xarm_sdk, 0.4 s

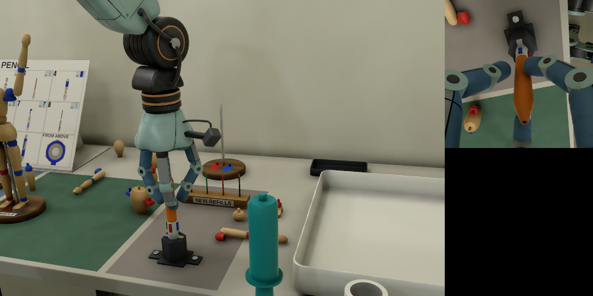R 352 -70 875, 0 0 -100, -88 47 0, 20, tips 0 -18 147, 18 3 146, -12 13 146. Base. Camera -174 -542 1202, 78 54 -33, 56 -83 -4
arm.set_servo_cartesian([352.3, -69.9, 875.2, -179.7, -0.2, -118.3])
arm.set_gripper_position(117)
arm.move_thumb(0.0, -17.8, 146.5)
arm.move_index(17.8, 3.5, 146.3)
arm.move_middle(-11.8, 12.8, 145.7)
base.move(0.0, 0.0, 0.0)

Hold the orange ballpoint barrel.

arm.set_servo_cartesian([353.2, -68.2, 874.1, -179.8, -0.1, -136.9])
arm.set_gripper_position(155)
arm.move_thumb(0.0, -20.2, 147.1)
arm.move_index(18.4, 11.9, 147.0)
arm.move_middle(-18.0, 9.3, 147.1)
base.move(0.0, 0.1, 0.0)
